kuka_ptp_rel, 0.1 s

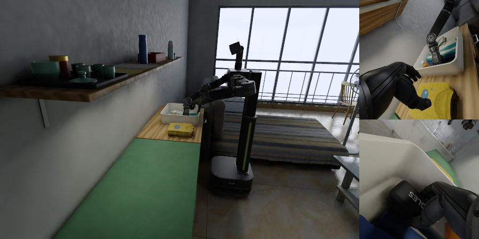R joints 59 -6 -85 48 92 -48 -53, 486 172 810, 0 2 -100, -8 100 2, 49, tips 13 6 104, 17 68 105, 3 67 105, -11 67 102, -23 66 91. L joints 80 104 -96 112 134 -39 -65, 396 398 1001, 18 -18 -97, -69 68 -25, 52, tips 12 -7 104, 18 -72 105, 3 -72 105, -11 -71 102, -24 -74 91. Torso joints 764. Base. Camera 279 1964 1500, 15 -93 -35, -99 -16 2

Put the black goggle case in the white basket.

R: PTP_REL {A1 -0.32, A2 0.63, A3 0.40, A4 0.76, A5 0.19, A6 0.45, A7 -0.50}
R: GRIP(35.2)
R: SET_thumb({thumb_x -0.5, thumb_y -18.6, thumb_z 4.5})
R: SET_index({index_x 0.0, index_y 10.5, index_z 2.0})
R: SET_middle({middle_x -0.5, middle_y 5.0, middle_z 1.0})
R: SET_ring({ring_x -0.5, ring_y 3.0, ring_z 0.5})
R: SET_little({little_x 0.0, little_y 1.5, little_z 0.0})
L: PTP_REL {A1 -0.01, A2 0.02, A3 0.03, A4 0.05, A5 -0.05, A6 0.02, A7 0.05}
L: GRIP(52.9)
